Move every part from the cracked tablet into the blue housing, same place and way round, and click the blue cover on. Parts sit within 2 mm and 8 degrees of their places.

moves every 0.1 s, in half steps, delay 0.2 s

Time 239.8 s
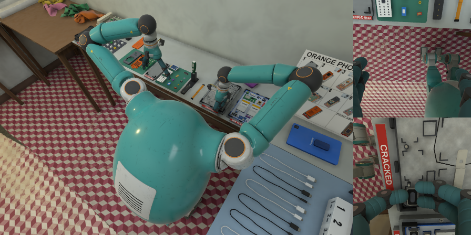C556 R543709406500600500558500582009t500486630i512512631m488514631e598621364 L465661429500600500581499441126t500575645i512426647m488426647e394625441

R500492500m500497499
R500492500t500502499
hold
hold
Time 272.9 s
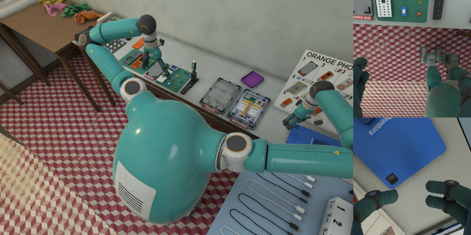C556 R628700366499600500413499451036t500473630i512526631m488526631e615632293 L465661429500600500581499441126t500575645i512426647m488426647e394625441

R569502451500448500500
R557508458500460500500
R541512470499478498500
R527512482499492498500
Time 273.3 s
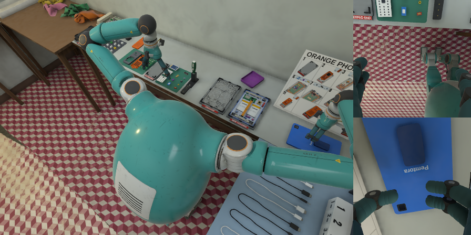C556 R644700355499600500440499420036t500473630i512526631m488526631e614632288 L465661429500600500581499441126t500575645i512426647m488426647e394625441

R513508491
hold
hold
hold
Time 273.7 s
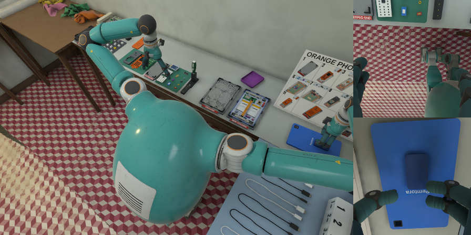C556 R649702351500600500446500416036t500473630i512526631m488526631e614633287 L465661429500600500581499441126t500575645i512426647m488426647e394625441

B498498500
B494494501
B491492502
B493493501
hold
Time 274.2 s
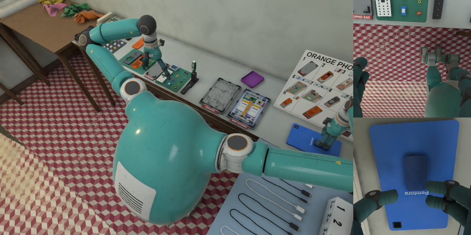C556 R649702350500600499446499416036t500473630i512526631m488526631e614633285 L465661427500600499581499441126t500575645i512426647m488426647e394625438

hold
hold
hold
hold
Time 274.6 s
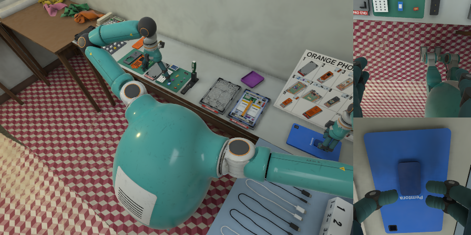C556 R650702348500600499446500416036t500473630i512526631m488526631e614633284 L465661425500600500581499441126t500575645i512426647m488426647e395625437

hold
hold
R499514503
R497530504
